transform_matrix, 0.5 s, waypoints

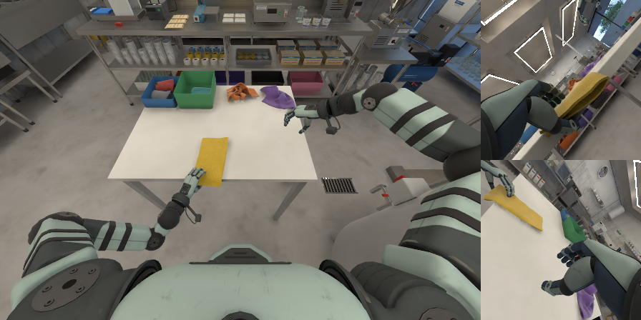R 579 -208 964, 9 15 -98, 52 84 18, 50, tips 13 8 104, 18 70 105, 3 71 105, -11 71 102. L 441 163 800, 69 -27 -67, -63 23 -74, 47, tips 13 -9 105, 18 -68 105, 4 -68 105, -11 -69 102. Base. Head 0 56. Camera 125 0 1412, 56 0 -83, 0 -100 0
right matrix: -0.851 0.518 0.092 0.579 0.526 0.837 0.151 -0.208 0.001 0.177 -0.984 0.964; gripper: 0.050; thumb: 0.013 0.008 0.104; index: 0.018 0.070 0.105; middle: 0.003 0.071 0.105; ring: -0.011 0.071 0.102
left matrix: -0.350 -0.629 0.694 0.441 -0.937 0.229 -0.265 0.163 0.008 -0.743 -0.669 0.800; gripper: 0.047; thumb: 0.013 -0.009 0.105; index: 0.018 -0.068 0.105; middle: 0.004 -0.068 0.105; ring: -0.011 -0.069 0.102
base: 0.000 0.000 0.000
head: 0.000 0.978

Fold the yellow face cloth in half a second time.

right matrix: -0.850 0.519 0.091 0.579 0.527 0.836 0.150 -0.208 0.002 0.176 -0.984 0.964; thumb: 0.013 0.007 0.104; index: 0.017 0.071 0.105; middle: 0.004 0.071 0.105; ring: -0.010 0.071 0.102
left matrix: -0.350 -0.623 0.699 0.438 -0.937 0.229 -0.265 0.165 0.005 -0.748 -0.664 0.807; gripper: 0.031; thumb: 0.013 -0.016 0.105; index: 0.018 -0.058 0.105; middle: 0.004 -0.058 0.105; ring: -0.011 -0.059 0.102
